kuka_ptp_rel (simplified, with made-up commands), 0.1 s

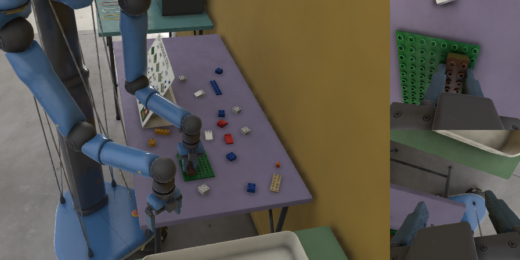R joints -18 29 73 0 -102 18, 582 -56 906, 0 0 -100, 0 -100 0, 94. L joints 4 -9 102 0 -93 -31, 380 235 791, 0 0 -100, -46 -89 0, 31. Torso joints 737. Base. Camera 1223 -549 1969, -55 53 -65, 66 75 4

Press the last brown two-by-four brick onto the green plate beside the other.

R: PTP_REL {A1 -0.01, A2 0.03, A3 -0.05, A4 0.00, A5 0.02, A6 0.01}
L: PTP_REL {A1 0.03, A2 0.06, A3 -0.37, A4 0.01, A5 0.30, A6 -0.03}
L: GRIP(0.0)
